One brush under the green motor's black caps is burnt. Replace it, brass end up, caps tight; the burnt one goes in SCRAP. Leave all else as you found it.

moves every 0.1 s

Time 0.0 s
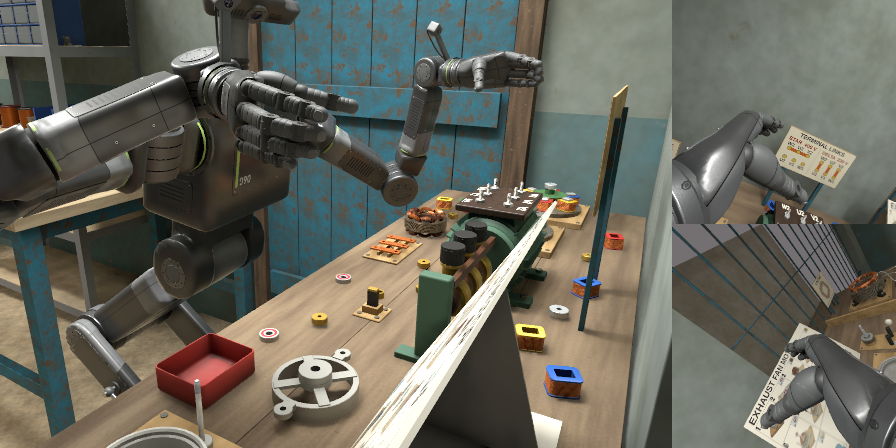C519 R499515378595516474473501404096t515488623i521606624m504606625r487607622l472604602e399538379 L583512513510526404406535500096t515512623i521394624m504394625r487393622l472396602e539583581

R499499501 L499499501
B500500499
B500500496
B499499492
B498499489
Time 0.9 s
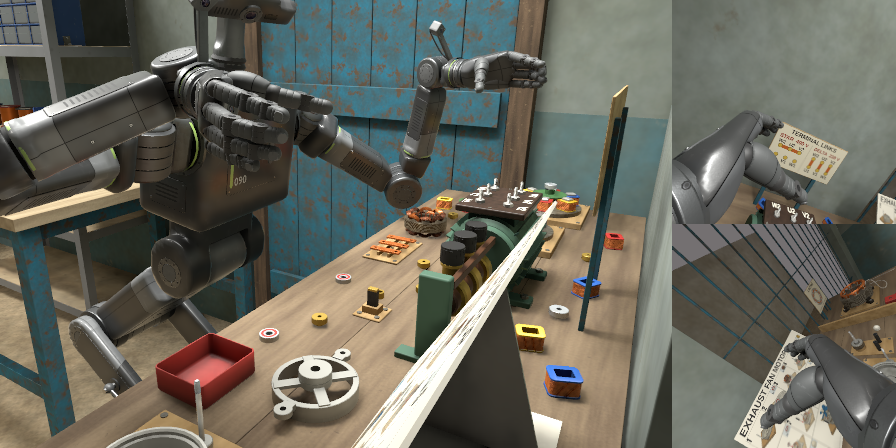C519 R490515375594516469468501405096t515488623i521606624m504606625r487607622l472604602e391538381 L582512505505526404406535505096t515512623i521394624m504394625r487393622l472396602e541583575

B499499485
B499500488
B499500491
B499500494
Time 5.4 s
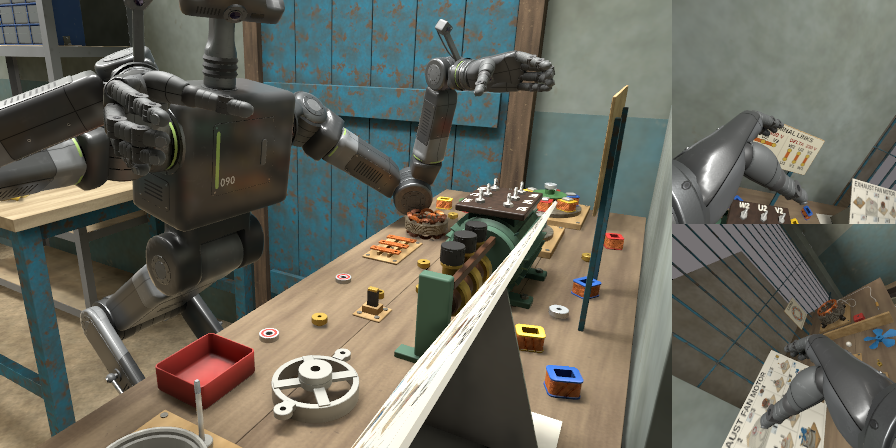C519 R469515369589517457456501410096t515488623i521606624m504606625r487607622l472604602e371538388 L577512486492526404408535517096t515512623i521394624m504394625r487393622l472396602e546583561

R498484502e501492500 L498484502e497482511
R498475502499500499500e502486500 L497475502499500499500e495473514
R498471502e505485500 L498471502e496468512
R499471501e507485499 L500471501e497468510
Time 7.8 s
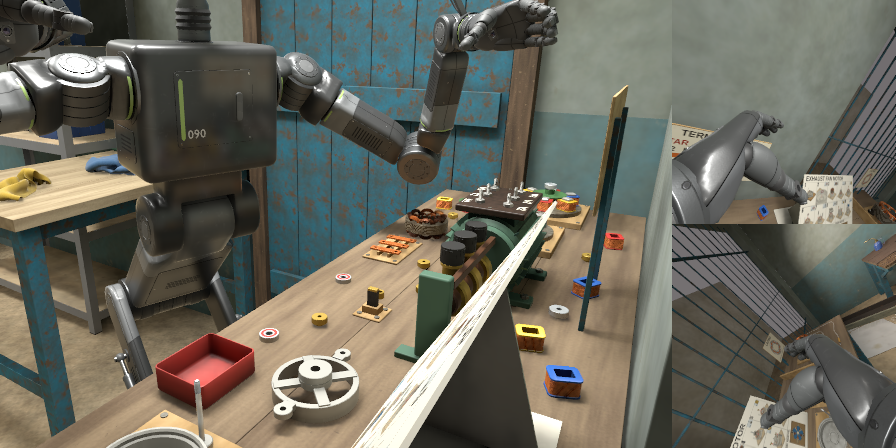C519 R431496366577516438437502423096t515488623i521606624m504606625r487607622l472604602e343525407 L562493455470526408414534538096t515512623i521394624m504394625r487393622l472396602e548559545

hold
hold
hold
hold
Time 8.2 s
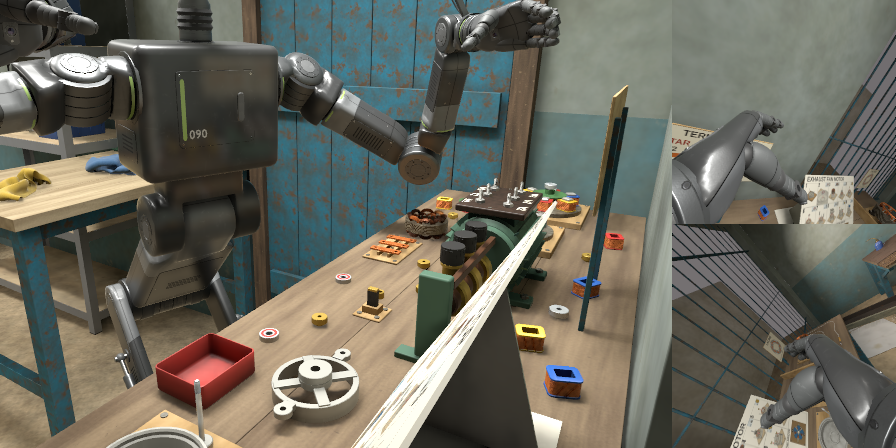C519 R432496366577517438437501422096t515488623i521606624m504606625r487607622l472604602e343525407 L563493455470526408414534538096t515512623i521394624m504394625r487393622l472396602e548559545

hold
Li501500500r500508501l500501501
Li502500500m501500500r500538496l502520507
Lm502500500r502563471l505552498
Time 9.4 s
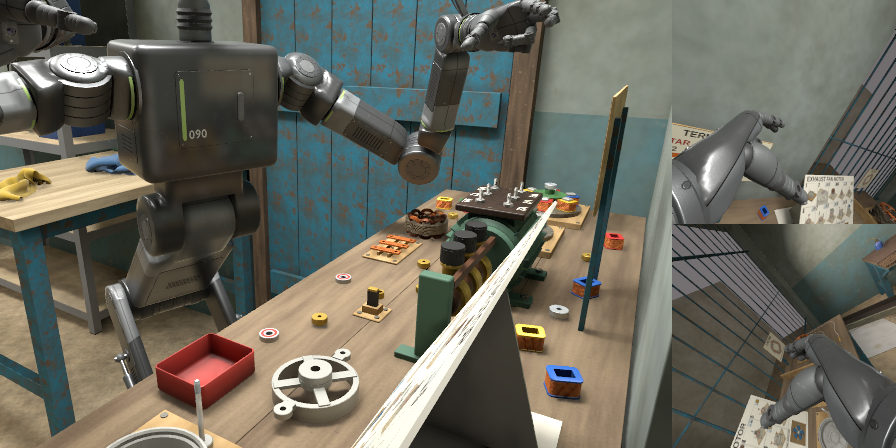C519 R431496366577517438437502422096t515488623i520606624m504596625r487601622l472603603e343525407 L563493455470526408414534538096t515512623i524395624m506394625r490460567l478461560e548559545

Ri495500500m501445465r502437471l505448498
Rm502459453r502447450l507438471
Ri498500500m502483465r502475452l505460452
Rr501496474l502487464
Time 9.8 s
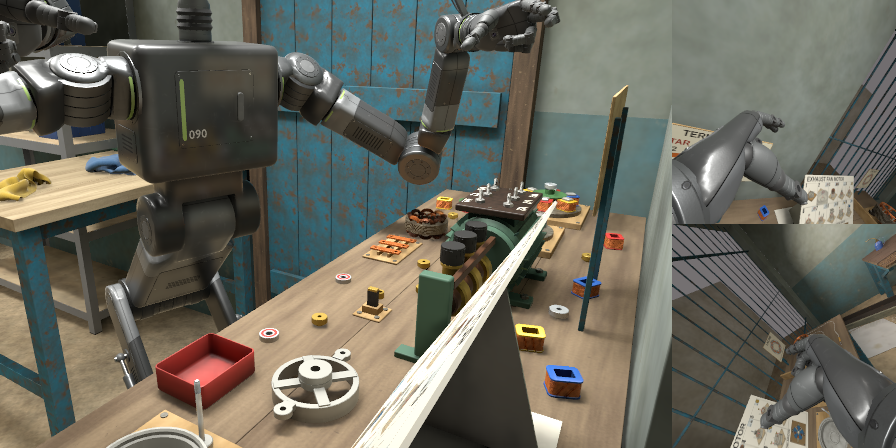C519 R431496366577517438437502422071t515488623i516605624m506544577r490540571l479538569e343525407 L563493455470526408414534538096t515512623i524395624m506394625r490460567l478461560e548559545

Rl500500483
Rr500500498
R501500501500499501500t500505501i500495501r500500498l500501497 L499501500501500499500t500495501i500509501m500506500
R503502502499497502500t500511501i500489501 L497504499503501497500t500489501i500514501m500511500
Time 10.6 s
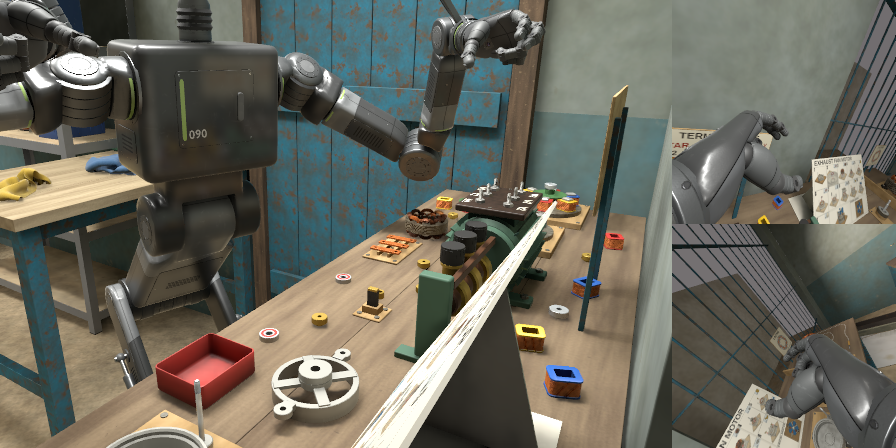C519 R436500368582522447448490415042t515507624i515585625m506543575r490540566l478539560e340524409 L559501453471544415422541547063t515493624i524417625m506413625r490460567l478461560e549558548

R518517508493484514500t500513500i500487500 L480532490518505481500t500488500i500505500m500512500
R520520509492482516500t500511500i500488500 L477538488521506478500t500496500i500504500m500505500
R523521510491480517500t500509500i500490500 L475540487522507476500t500497500m500505500
R524521510490479517500t500508500i500496500 L474542487523507476500t500502500i500501500m501500500
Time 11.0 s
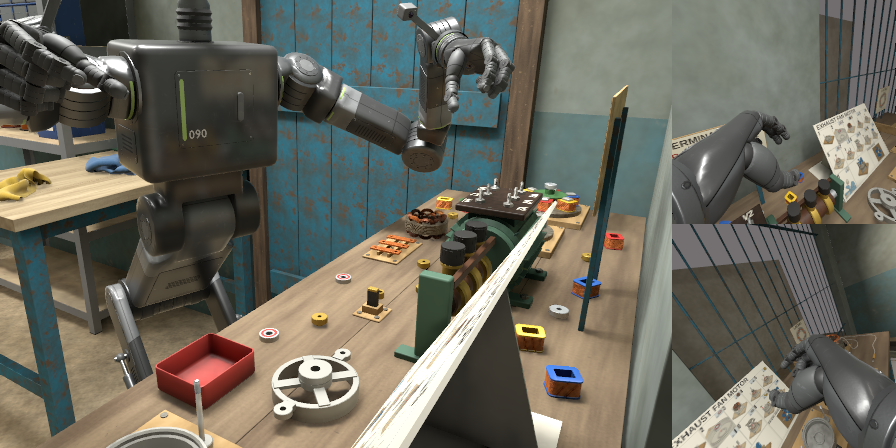C519 R445509372587536466476470408021t515521624i516570625m506543575r490540566l478539560e334520414 L549518449484574435441546566048t515486624i524423625m506422625r490460567l478461560e551553550

R524521510490480517500t500498500 L475541486522507477500t500491499i499505499m500505499r500500498l501500499
R524521510491480518500t501508498i501489498m500500498r500501499l501500499 L478540486522508479500t500498500i500501500m500501500r500500499l501500500
R525521510491480518500t500501500i500498500m500500499r500501500l501500500 L483538485521509482500t500494500i500503500m500504500
R526520511491479517500t500509499i500494499l501500500 L488535484520510485500t500501500i500498500m500499500r500500501
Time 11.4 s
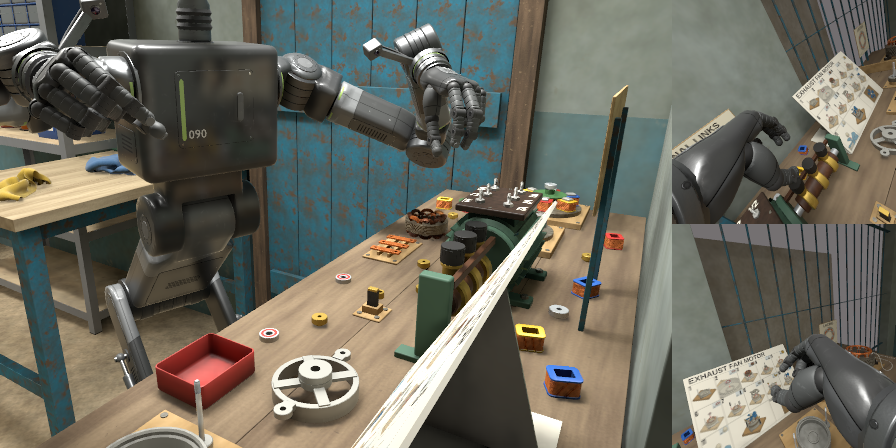C519 R455519377582554484511456411014t516525624i516565625m506543573r490541566l479539559e335522413 L542536444501592461462536585041t515481624i524426625m506425625r490460566l479461560e553550543

R526521511491480517500t501521494i502483494m500500498r500500498l500500498 L494532484519511490500m500499500
R526521511490480518500t500502500i500499500m500500501r500499500l499500500 L499530483518512494500i500498500
R526521511490480518500t500493502i499509502r500500501l500500501 L505526483517512498500
R526521512490479518500t499488503 L508521484515512501500
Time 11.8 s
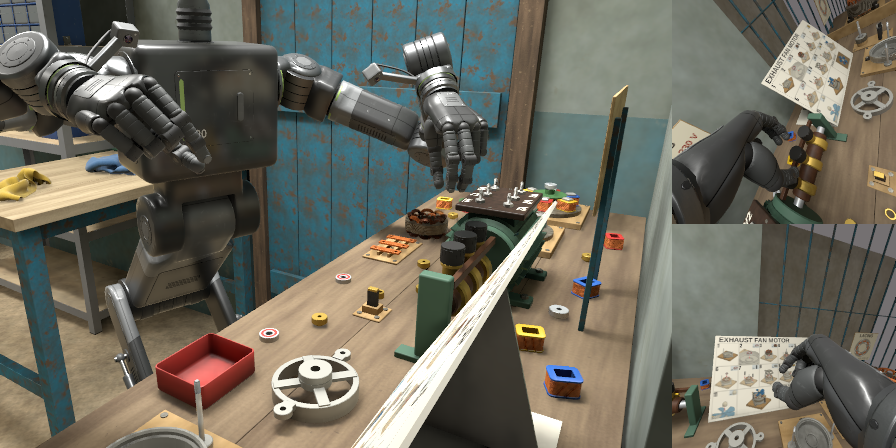C519 R465528382569572498546453425010t516529624i516565625m506543574r490540566l478539560e343527407 L542548438504599485479515597044t515482624i524424625m506424625r490460566l479461560e553547533

R526521512490480518500 L509516487512510502500
R527521513490480518500 L508513489509508502500
R526519513490480517500 L506510492507506502500
R523518512491482515500 L504506495505505501500
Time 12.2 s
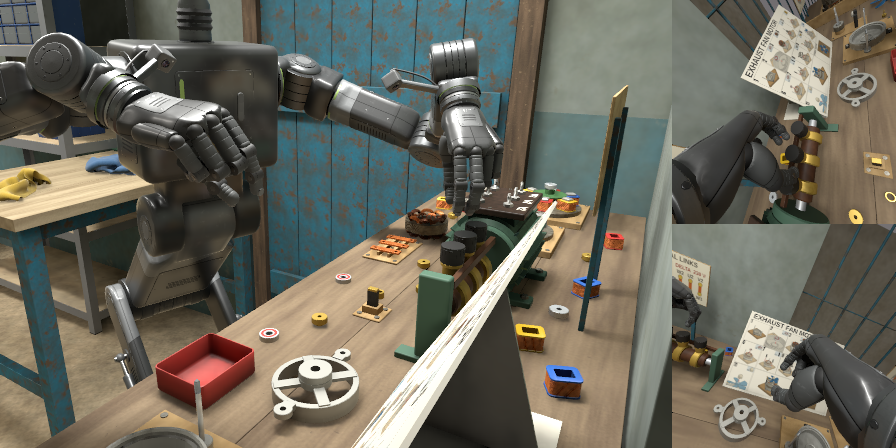C519 R475538387550587504575459448015t515526624i515568625m506543574r490541566l479539560e356531400 L545553434500600498490502599044t515482624i524423625m506424625r490460566l479461560e552546526

R519515510492485513500 L502503498503503501500
R516512509494487511500 L501500500501501500500
R512509507495490508500 L500499501
R508506505497494506500
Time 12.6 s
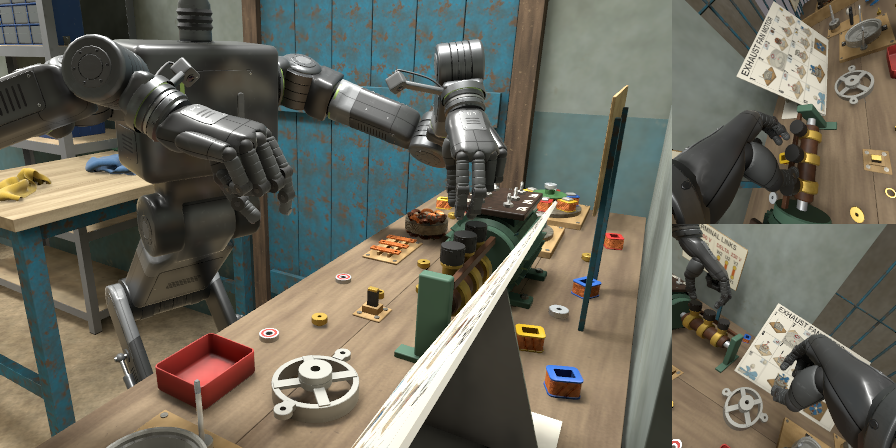C519 R481543390536593504588467465015t515526624i515568625m506543574r490541566l479539560e367532396 L545554433500600500492500600044t515482624i524423625m506424625r490460566l479461560e552545524

R504503503498497504500
hold
hold
R499499501
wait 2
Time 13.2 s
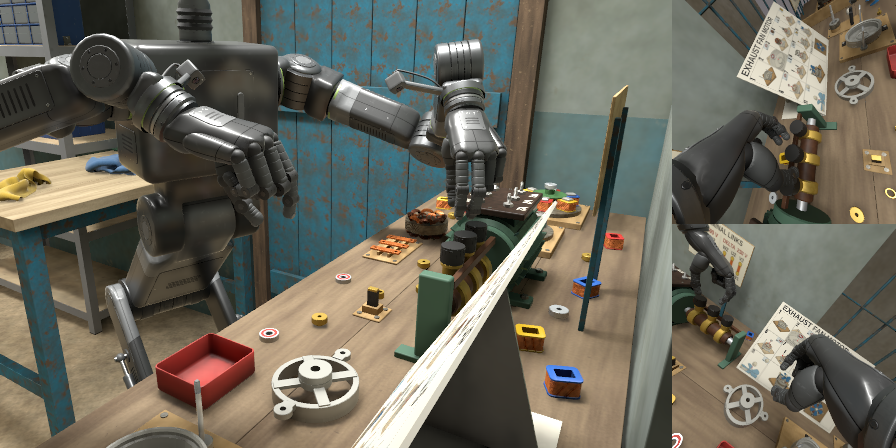C519 R481544390534594504589469467015t515526624i515568625m506543574r490541566l479539560e369532396 L545554433500600500492500600044t515482624i524423625m506424625r490460566l479461560e552545524

hold
R500498501 L500498502
R500498502
hold
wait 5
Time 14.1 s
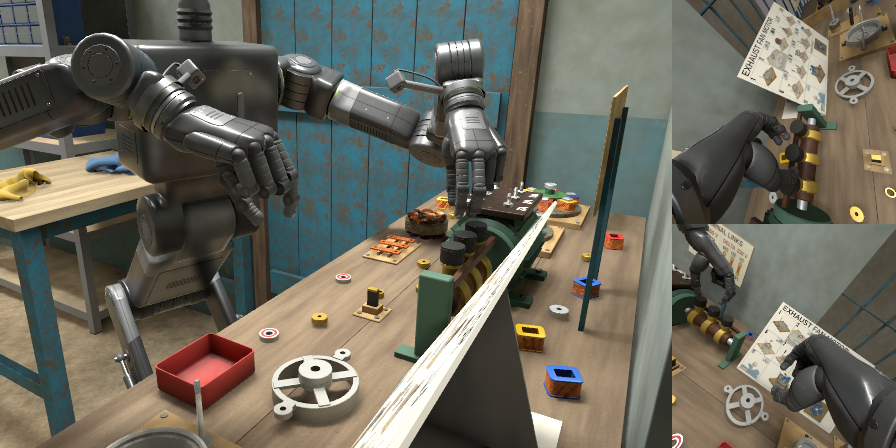C519 R481544390534594504589469467015t515526624i515568625m506543574r490541566l479539560e369532395 L545554433500600500492500600044t515482624i524423625m506424625r490460566l479461560e552545524

L501502499t500498500i500501500m500501500
L502505497t501488499i500505500m500505499r500500498l500500498
L503509494t500497500i500501500m500501500r500500499l500500499
L504512492t500488498i500506499m500506499r500499498l500500499
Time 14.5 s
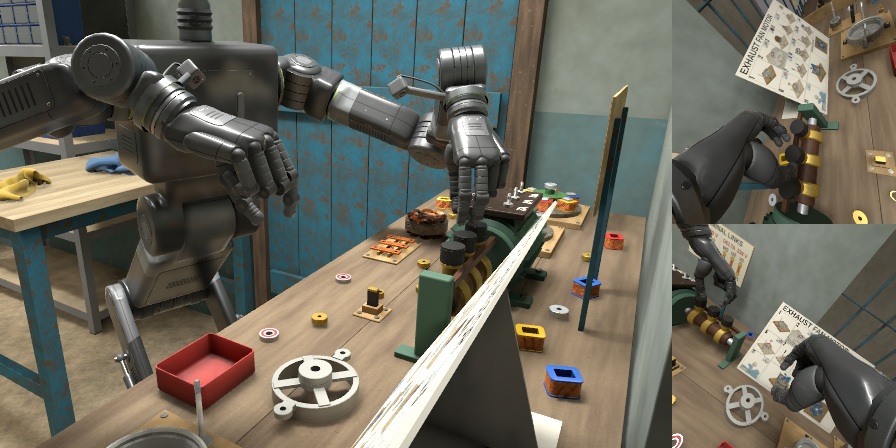C519 R481544390534594504589469467015t515526624i515568625m506543574r490541566l479539560e369532395 L547557431500600500492500600035t516476624i524426625m506427625r490460565l479461559e552546524

L504513494t499505501i500499500m500499501r500500501l500500501
L502512497
L501511499
L500510501t500503500m500499500
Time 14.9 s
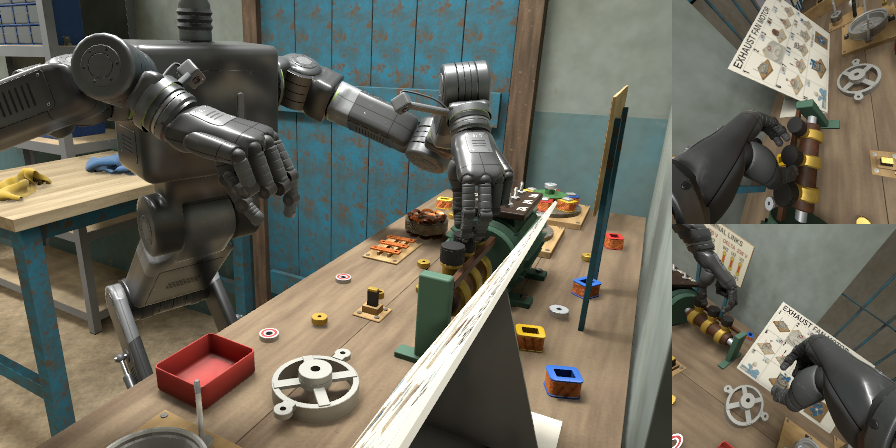C519 R481544390534594504589469467015t515526624i515568625m506543574r490541566l479539560e369532395 L548562430500600500492500600039t515480625i524426625m506426626r490460566l478461559e551548523

L500508501
L500505501
L500502501
hold
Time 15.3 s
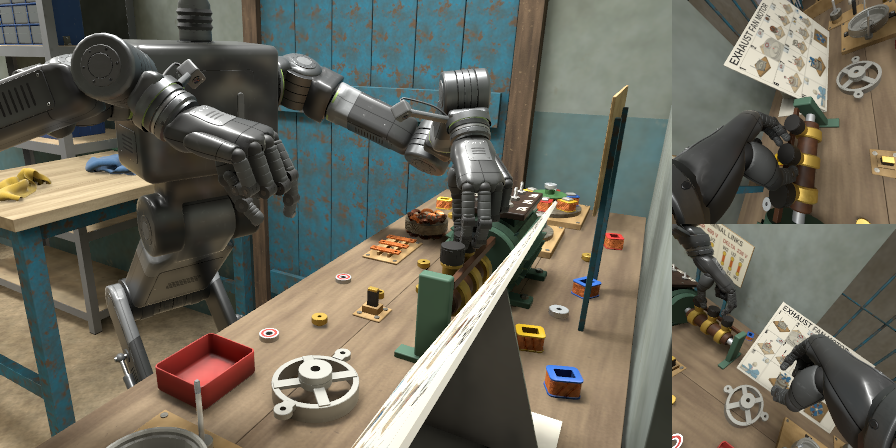C519 R481544390534594504589469467015t515526624i515568625m506543574r490541566l479539560e369532395 L548564430500600500492500600039t515480624i524426625m506426625r490460566l478461559e550549524

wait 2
Lt500495500i500504500m500505500
L500499500500499500500
Lt500495500i500504500m500505500
L499499500500498500500t500496500i500504500m500505500
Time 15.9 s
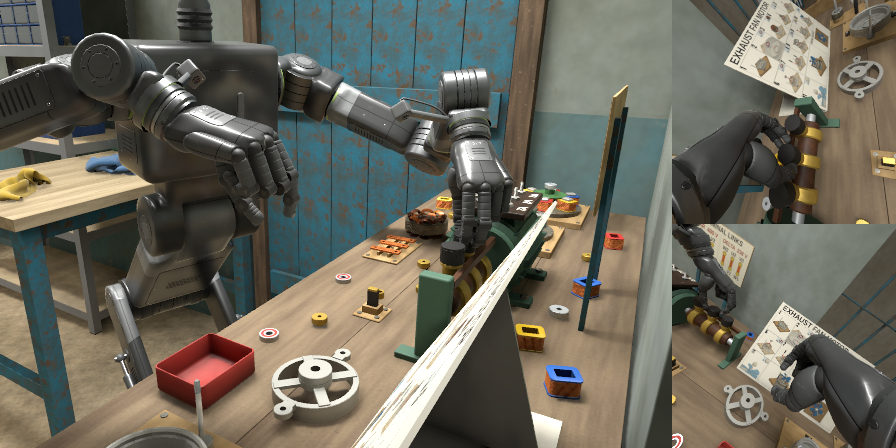C519 R481544390534594504589469467015t515526624i515568625m506543574r490541566l479539560e369532395 L548564430500600500490500600030t515476624i524430625m506431625r490460566l478461559e550549524

L499499501500496500500t500501500i500504500m500505500
L499499501500493500500i500504500m500501500
L499499501500490500500i500504500
L500499501500487500500i500504500m500500499
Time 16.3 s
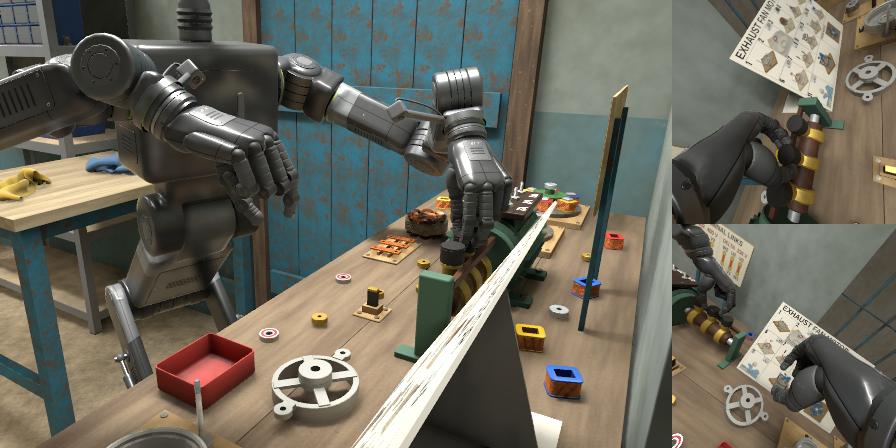C519 R481544390534594504589469467015t515526624i515568625m506543574r490541566l479539560e369532395 L547564429500600500479500598029t515477624i524434625m506432626r490460566l478461559e550550524

L500499501500486500500t501493499i500502500m500505499
L500499501500485500500t502481495i499507497m500511496r500499498l501500498
L500499501500483500500t503475493i498510496m500513495r500500497
L500499501500480500500t503475492i498511496m499513494r500500497l501500497
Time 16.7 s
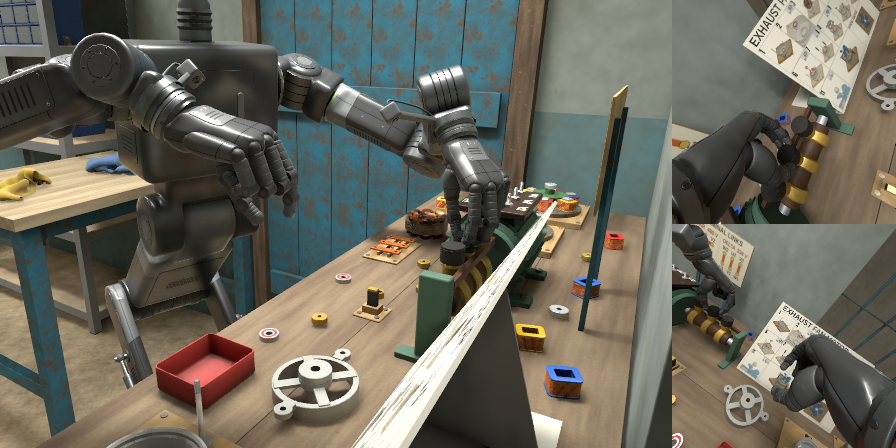C519 R481544390534594504589469467015t515526624i515568625m506543574r490541566l479539560e369532395 L547564429499600500458500591025t512474624i524436624m507433625r490460564l479461558e549550522

L501499501500476500500t505473491i498512496m499515494r500500497
L501499501500471499500t508470489i498513496m499517493r500500497l501500497
L502499501500460499500t511468488m499518493r500500497
L502498501500450500500r500500497l500500498
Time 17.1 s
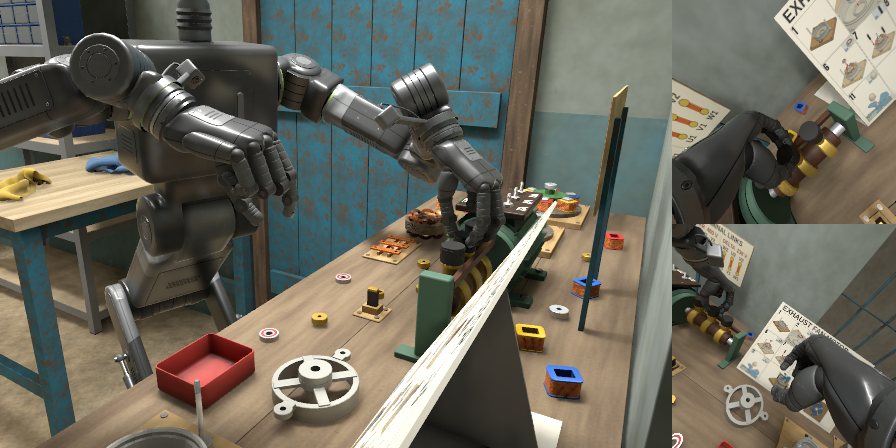C519 R481544390534594504589469467015t515526624i515568625m506543574r490541566l479539560e369532395 L547564429500600500421500562024t512474624i525437625m507433625r490460560l479461555e546551515

L502498501500452500500t511468488r500499497l500500498e484496464
L500499500500462500500i497514495l500499498e496480474
L499499499500468500500e510454484
L500499499500467500500t504468488m500516493r500499498l500499499e514434485
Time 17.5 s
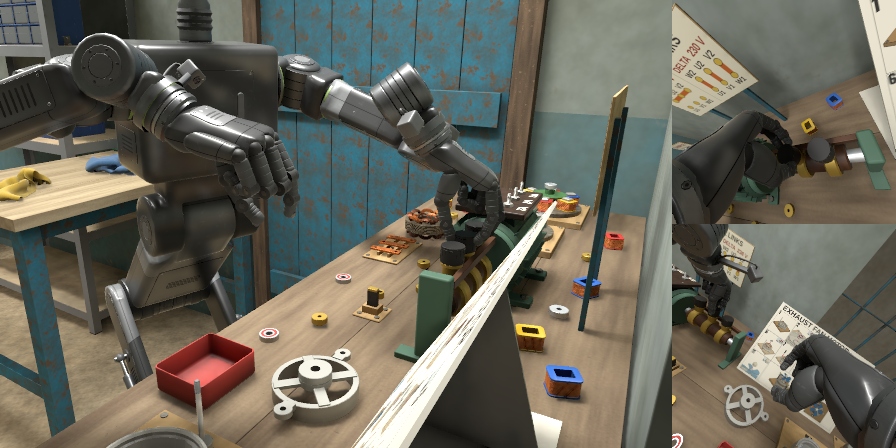C519 R481544390534594504589469467015t515526624i515568625m506543574r490541566l479539560e369532395 L548564429500600500401500512024t516474624i524436625m506434625r490459558l479460552e545543505

L500500500500461501500e506426479
L501500500500456501500e494433475
L501499501500460501500r499499499l500499499e487450475
L501499501500469500500e486467480
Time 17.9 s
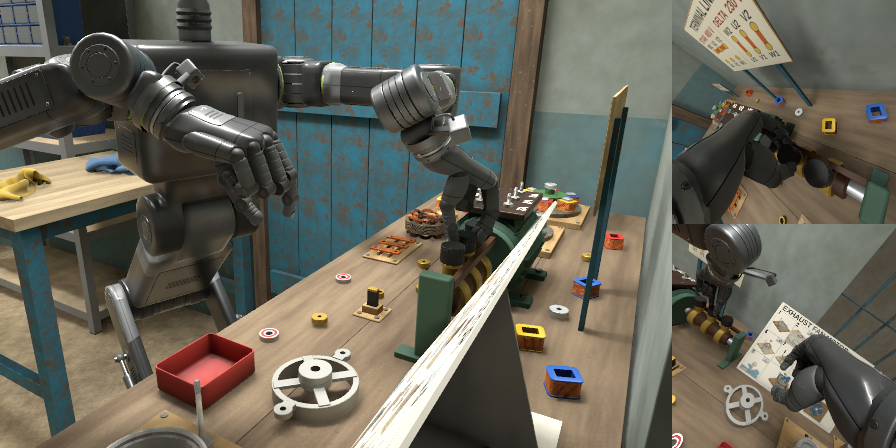C519 R481544390534594504589469467015t515526624i515568625m506543574r490541566l479539560e369532395 L548564429501600500409501458024t515474624i524436625m507434625r490458556l478459551e544518496

L501499501500482501500
hold
hold
hold
hold
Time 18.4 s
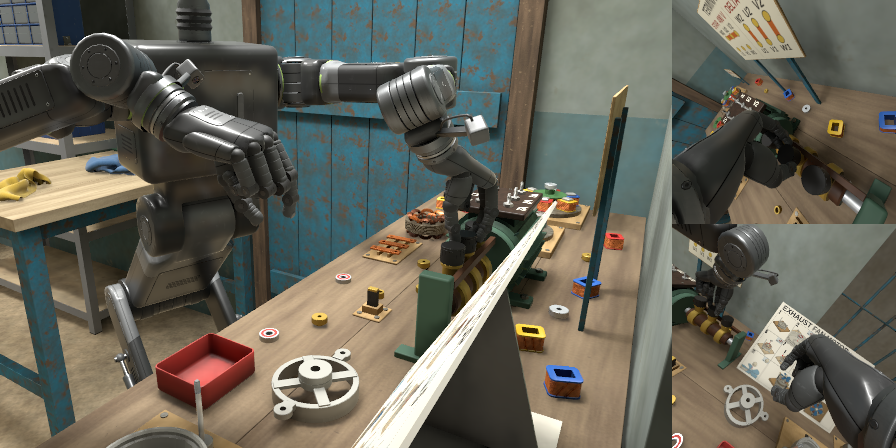C519 R481544390534594504589469467015t515526624i515568625m506543574r490541566l479539560e369532395 L548564429500600500414500448024t515474624i524436625m507434625r490458556l478459551e542514493

L500499501500501500500t503480494i498509497m499510496r500499500e500494501
L499499502500503500500t501497499i500501499m500502499r500499500e501491503
L499499502500508501500t500501500i500499500m500499500r500501500e503488505
L500499502500515501500t500501500i500499500m500499500r500501500e506484511
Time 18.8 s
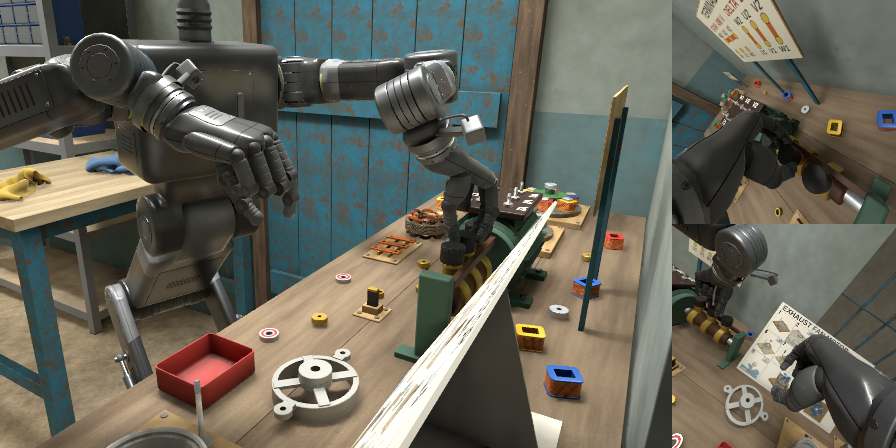C519 R481544390534594504589469467015t515526624i515568625m506543574r490541566l479539560e369532395 L548564429501600500412501452027t515476624i524435625m506433626r490458556l478459551e542511494

L500498502500530501500t499501500i500499500m500498500
L500496502500546501500t499502500i500498500m500497500
L499496502500554501500t499504500i500495500m500495500r500501502l500501501e523492541
L500497502499556500500i500495500r500501503l500501503e522493545
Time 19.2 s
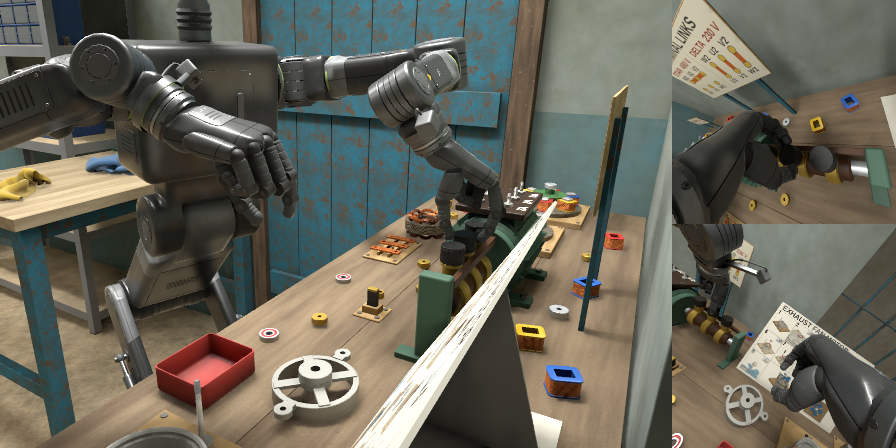C519 R481544390534594504589469467015t515526624i515568625m506543574r490541566l479539560e369532395 L548563430500600501400500506033t515479624i524432625m506429626r490459557l478459551e549506506

L500498501499556500500t500501500m500498500r500501507l501503504
L500500501500555501500l501501505
L499499501500555501500t500499500i499499500r500500504
L500499501499553501500r500500502l500500503e510507536
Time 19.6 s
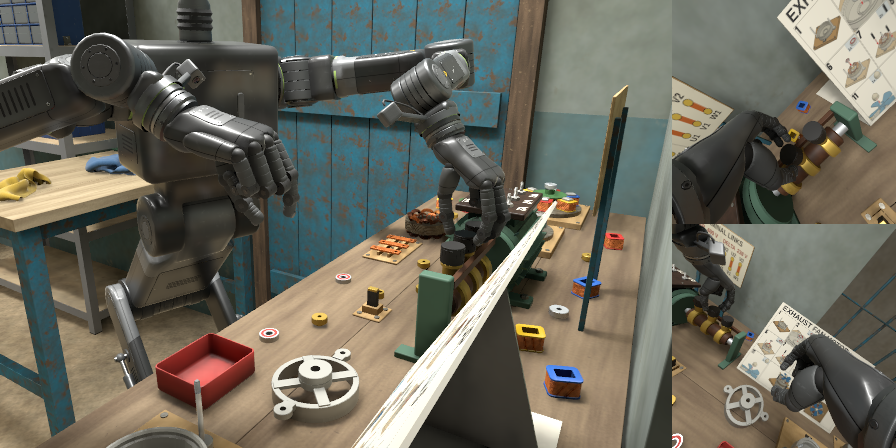C519 R481544390534594504589469467015t515526624i515568625m506543574r490541566l479539560e369532395 L548563430500600501433499575037t515480624i524428625m506427626r490460563l479461557e556508523

L500499501499549501500r500500502
L500498501499545501500r500500502l500500502
L500499501499543501500
L501499501499542500500
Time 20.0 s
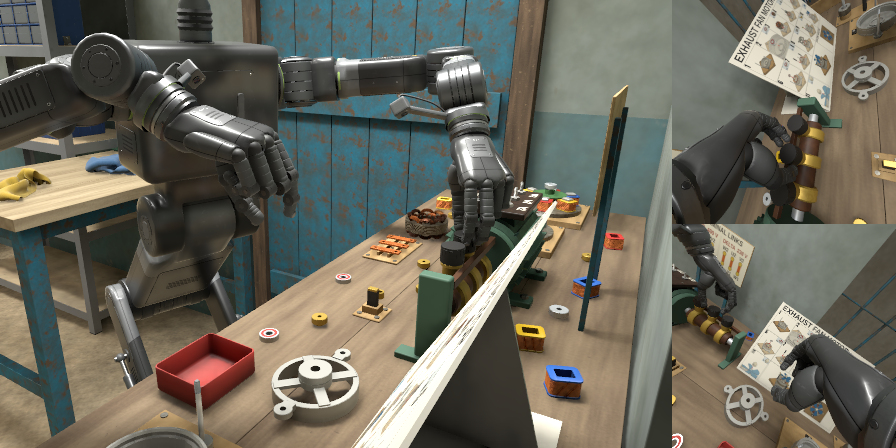C519 R481544390534594504589469467015t515526624i515568625m506543574r490541566l479539560e369532395 L548563430500600501493499600037t515479624i523428625m506427626r490460566l478461559e558511531

L500499500499541500500
L500499500500544500500e497531482
L499501500500549500500
L499502501500546500500
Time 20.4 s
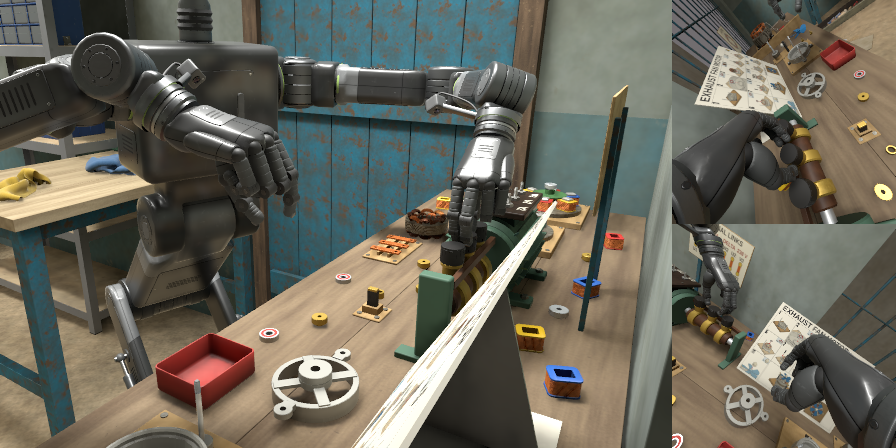C519 R481544390534594504589469467015t515526624i515568625m506543574r490541566l479539560e369532395 L548563430500600501553500585037t515479624i523428625m506427626r490460566l478461559e557521525

L499499501499535500500
L499500502499522500500
L499500501500510500500
hold
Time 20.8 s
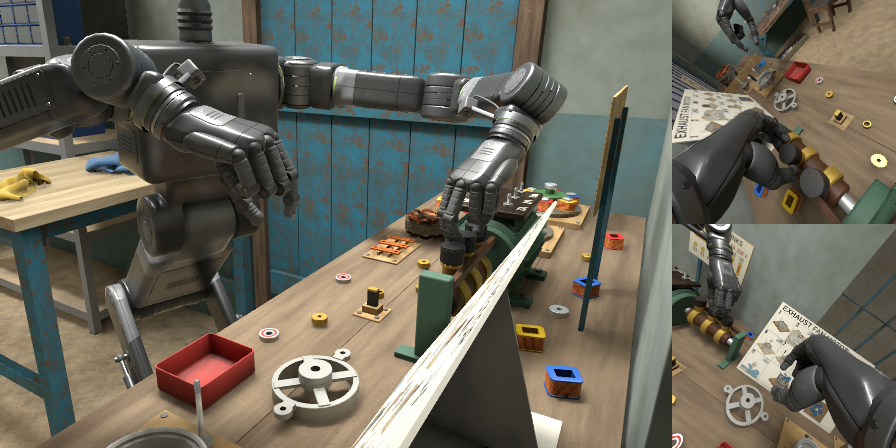C519 R481544390534594504589469467015t515526624i515568625m506543574r490541566l479539560e369532395 L548564430499600500579501562036t515479624i523428625m506429625r490460566l478461559e555523517

hold
L500499501500500499500m500498500
hold
Lt500497500i500501500m500502500
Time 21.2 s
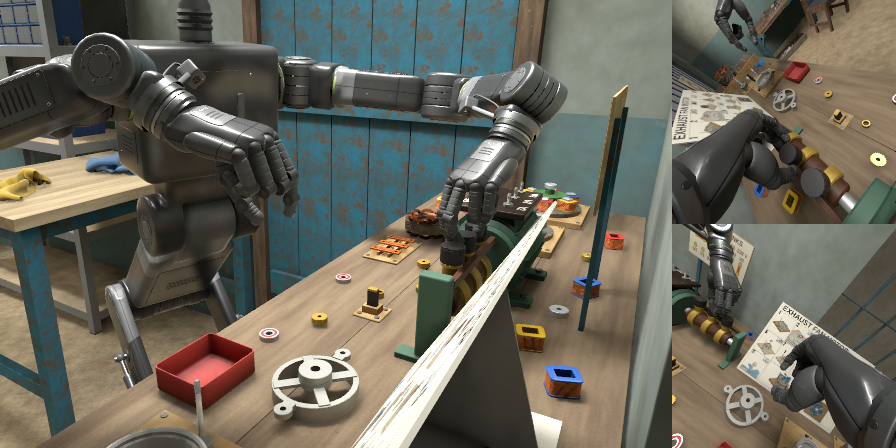C519 R481544390534594504589469467015t515526624i515568625m506543574r490541566l479539560e369532395 L548563430500600500579500561036t515479624i523428625m506428625r490460566l478461559e555523517

Lt500495500i500504500m500504500
L500499501500499500500m500505500
Lt500496500i500504500m500505500
L500499501500498500500t500501500i500504500m500505500
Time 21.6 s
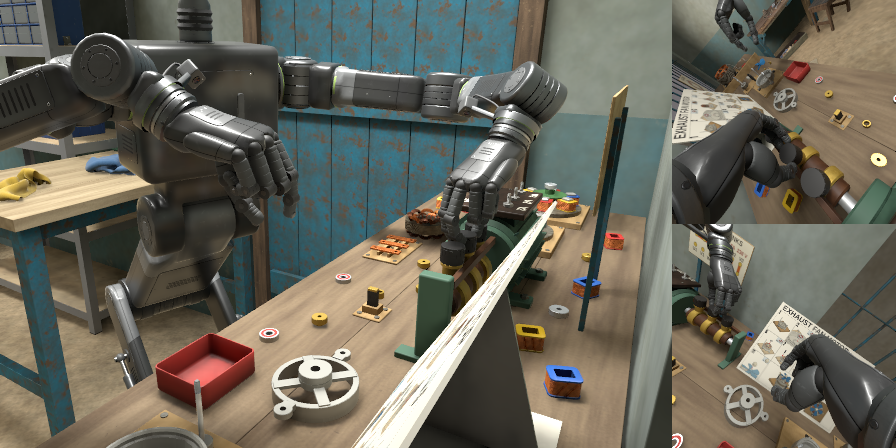C519 R481544390534594504589469467015t515526624i515568625m506543574r490541566l479539560e369532395 L548563429500600500579500562029t515475624i523431625m506432625r490460566l478461559e555523517

L500499501500497500500t501497499i500501500m500502499
L500500502500494500500t501489497i500503499m500504498r500500498l501500499
L500500502500488500500t502481495i499506498m500507497r500500497l501500497
L500499502500480500500t502480495i499508498m499509497
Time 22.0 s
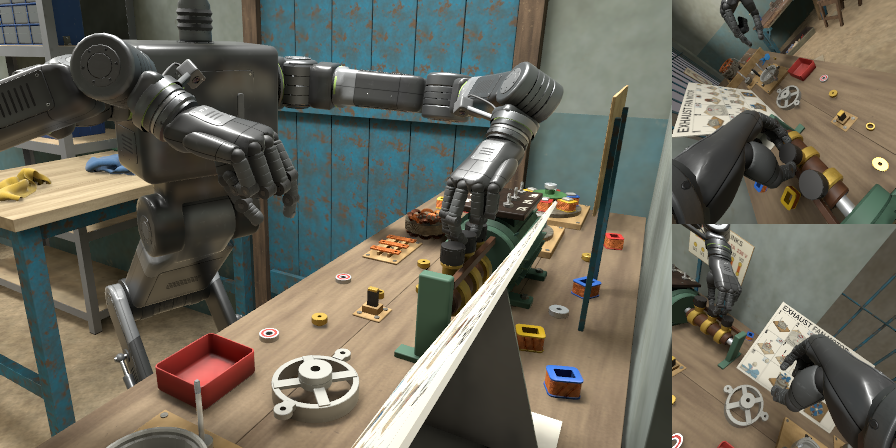C519 R481544390534594504589469467015t515526624i515568625m506543574r490541566l479539560e369532395 L548564430500600500573500569026t514474624i524432625m507433625r490460564l479461558e556523519

L500499501500469500500m499510496r500500497l501500497
L499499501500458500500t503482495i499509498r500500497
L499499501500454500500l501499498
L499499501500454500500r500500497l500500498
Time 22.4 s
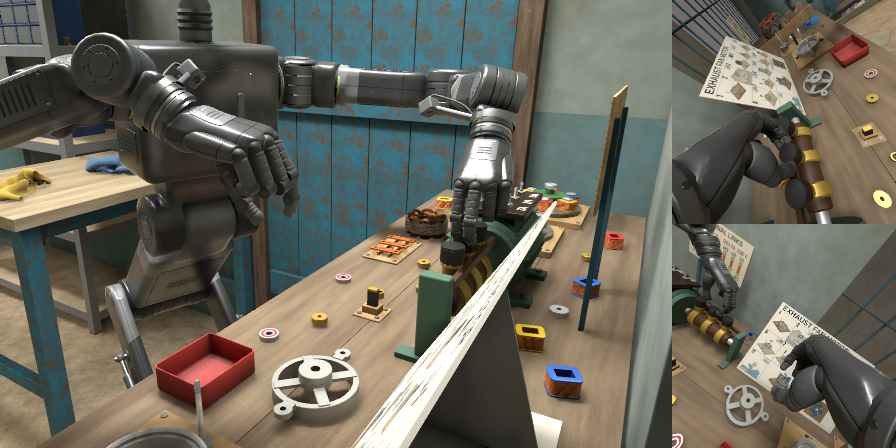C519 R481544390534594504589469467015t515526624i515568625m506543574r490541566l479539560e369532395 L548564430500600500528500596025t514473624i524432625m506433625r490460561l479461555e558521529

L499499501500455500500
L499499500500454500500r500499497l500500498
L499499500500452500500
L499499500500449500500
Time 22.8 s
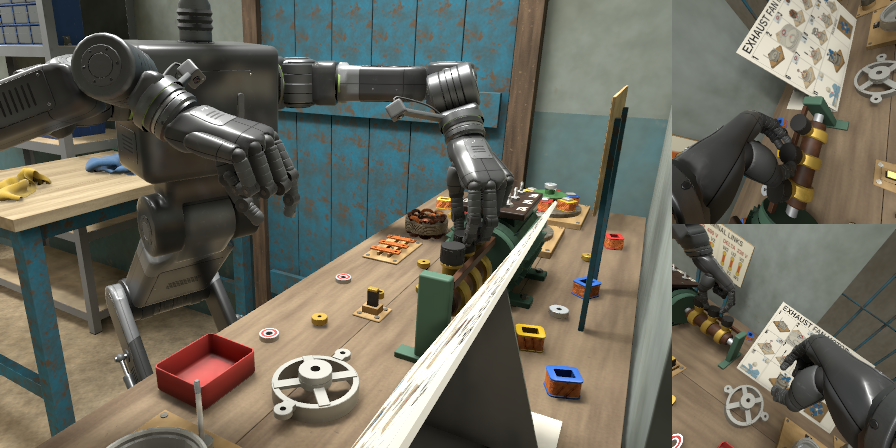C519 R481544390534594504589469467015t515526624i515568625m506543574r490541566l479539560e369532395 L548564430500600500465499594025t514473624i524432625m506433625r490459558l479460552e558517530

L500499500500445500500m500509497r500499499l500499499
L500499500500441500500
L500499500500438499500
L500499500501439499500r499499499l500499499e478499446
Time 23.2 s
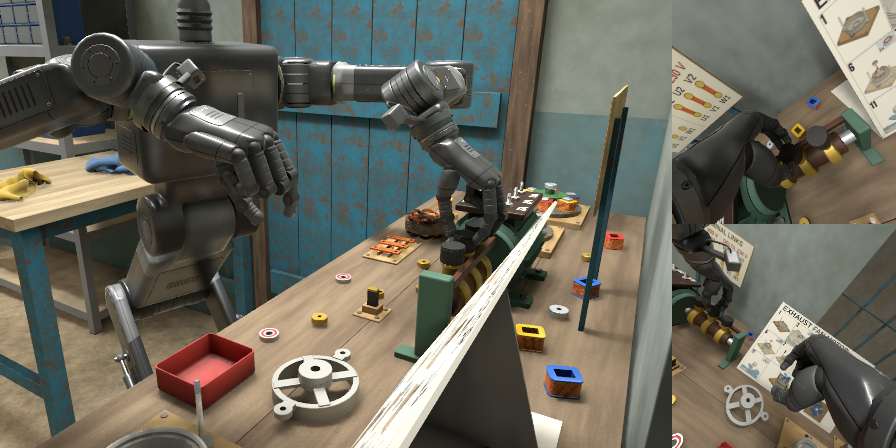C519 R481544390534594504589469467015t515526624i515568625m506543574r490541566l479539560e369532395 L548564430499600499409500541025t514474624i524433625m506434625r490458557l478459552e554517515

L500499500501439500500e474486447
L500499500501439500500e470469452
L500499501501439500500e465465452
L501499501501438500500e461468456
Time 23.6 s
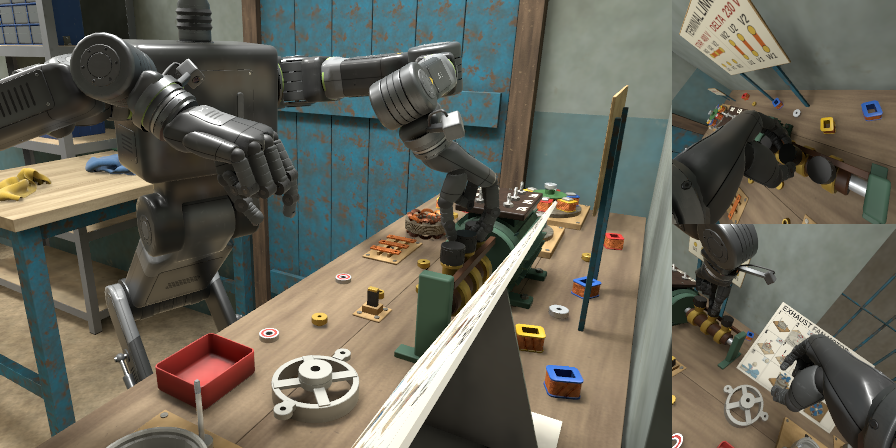C519 R481544390534594504589469467015t515526624i515568625m506543574r490541566l479539560e369532395 L548564430500600499409500458025t513474624i524433625m506434625r490458556l478458551e543507495

R500499501 L501499501501438500500t505481495r500499500e460482459
L501498501500444500500e466496466
L501499501500457501500
L501499501500472501500e482505484
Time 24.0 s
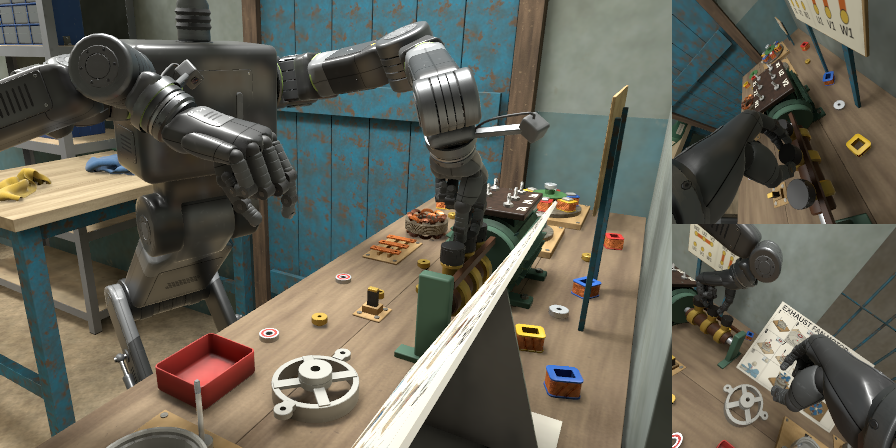C519 R481544390534594504589469467015t515526624i515568625m506543574r490541566l479539560e369532395 L548563429501600500462500407025t513474624i524433625m506433625r490457556l478458551e530504482

L501499501500486501500
hold
Lt506481495
hold
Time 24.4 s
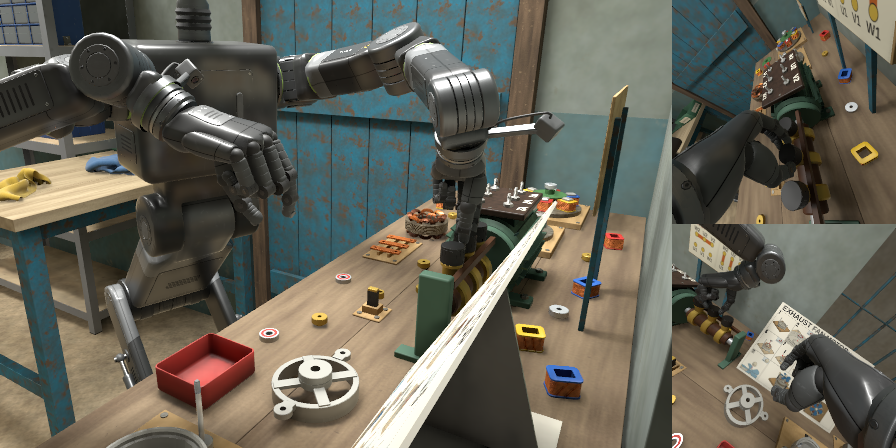C519 R481544390534594504589469467015t515526624i515568625m506543574r490541566l479539560e369532395 L548563429500600500473500404025t513474624i524433625m506433625r490457556l478458551e528504480

Lt505483496i499507498m500508497
Lt502493499i499503499m500503499
L501499501500502501500t499500500i500499500m500499500
L501499501500507501500t500501500i500499500m500499500
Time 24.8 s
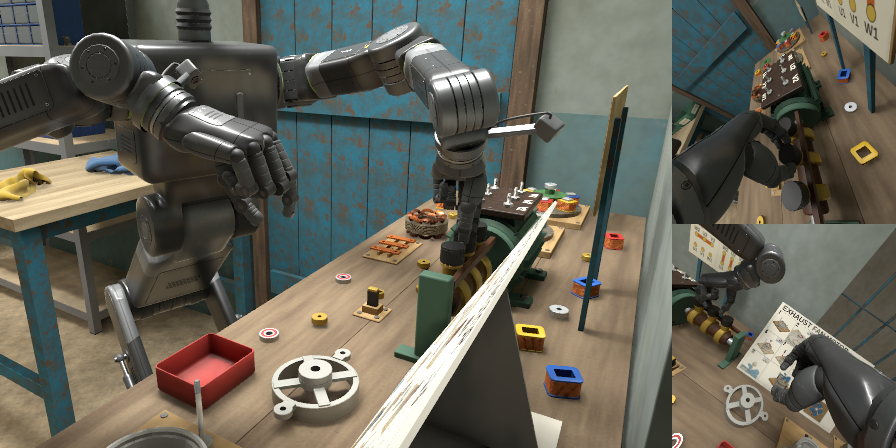C519 R481544390534594504589469467015t515526624i515568625m506543574r490541566l479539560e369532395 L548563429500600500472501404028t513475624i523432625m506432625r490457556l478458551e528504480

L500499501499512501500t500501500i500498500m500498500
L500498502499529501500t501502500i500498500m500498500
L500497502500547500500t501503500i500497500m500497500
L499497502500559500500i500498500e520471530
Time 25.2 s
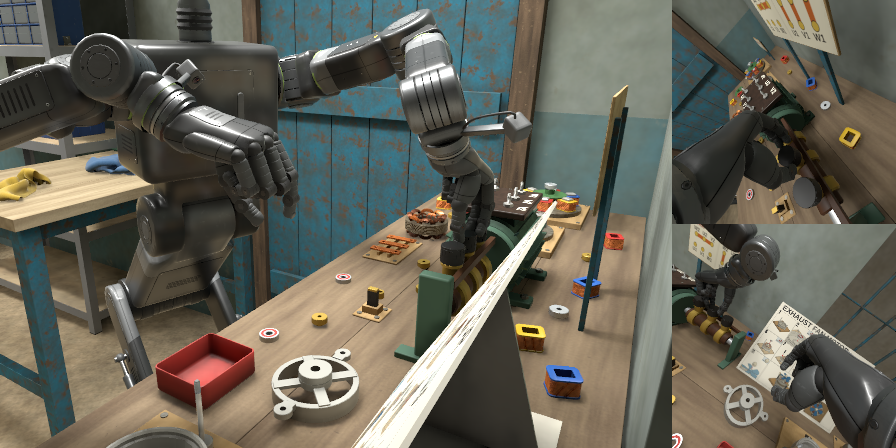C519 R481544390534594504589469467015t515526624i515568625m506543574r490541566l479539560e369532395 L549563429500600500430500429034t514478624i523429625m506429625r490457556l478458551e533498486

L498498502500562500500m500499500
L499499502500561501500
L499499501500562501500m500499500r500502503l500501504e525485543
L499499502500561500500t501500500r500501503l500501503
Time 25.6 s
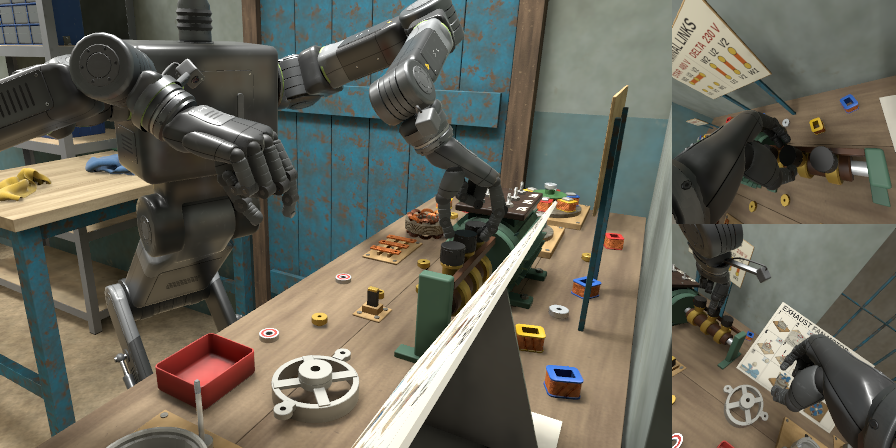C519 R481544390534594504589469467015t515526624i515568625m506543574r490541566l479539560e369532395 L548563429500600500400500508035t514479624i523429625m506428625r490458558l478459553e542490502

L499499502500561500500i500499500r500503504l501503504
L499500502500560500500r500501505l501501504e524506549
L500500501500557501500r500500504
L500500501500552501500r500499504l500499503
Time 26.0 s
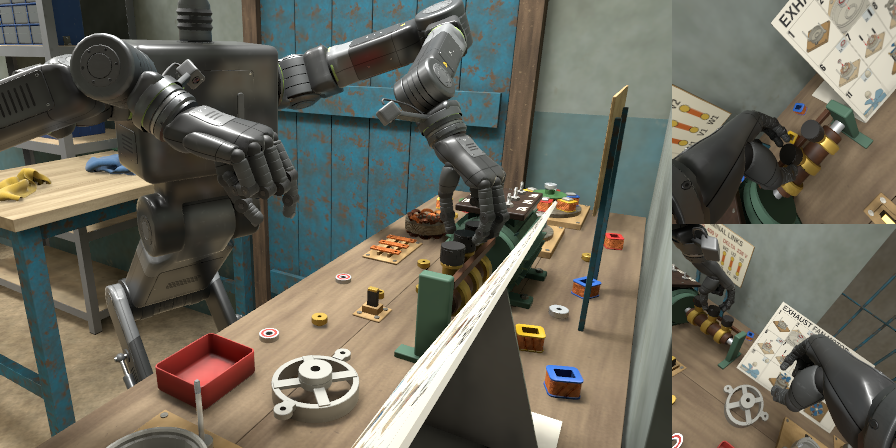C519 R481544390534594504589469467015t515526624i515568625m506543574r490541566l479539560e369532395 L548563430500600501439499579036t514479624i523428625m506428625r490459563l479461557e552491521

L500499501499544501500r500500502l500500502e511511528
L500499501499538501500r500500502
L501499501499537500500r500501501
L500500501500536500500l501500501
